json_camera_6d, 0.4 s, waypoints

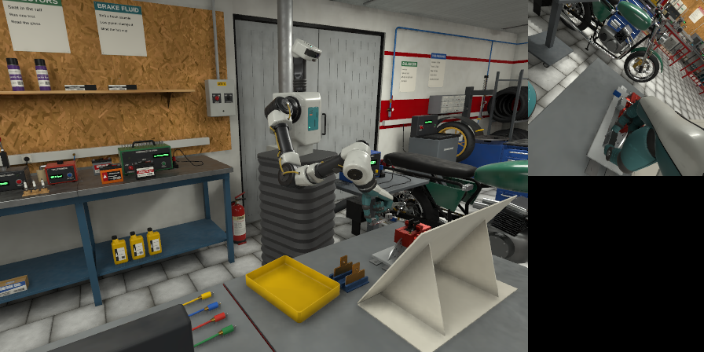R 365 142 986, 3 97 24, 87 -15 48, 8, tips 15 30 124, 16 64 125, 6 44 65, -9 41 58, -21 40 53. Base. Camera 533, -3 -97 -25
{"arm": {"position": [0.365, 0.142, 0.986], "rotation": [-0.499, -0.196, 0.844, 0.866, -0.147, 0.478], "gripper": 0.008, "thumb": [0.015, 0.030, 0.124], "index": [0.016, 0.064, 0.125], "middle": [0.006, 0.044, 0.065], "ring": [-0.009, 0.041, 0.058], "little": [-0.021, 0.040, 0.053]}, "base": [0.000, 0.000, 0.000]}

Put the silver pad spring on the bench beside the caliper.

{"arm": {"position": [0.315, 0.220, 1.014], "rotation": [-0.499, -0.202, 0.843, 0.866, -0.150, 0.477], "gripper": 0.000, "thumb": [0.017, 0.048, 0.118], "index": [0.018, 0.046, 0.119], "middle": [0.006, 0.045, 0.063], "ring": [-0.010, 0.042, 0.057], "little": [-0.021, 0.040, 0.052]}, "base": [0.000, 0.000, 0.000]}
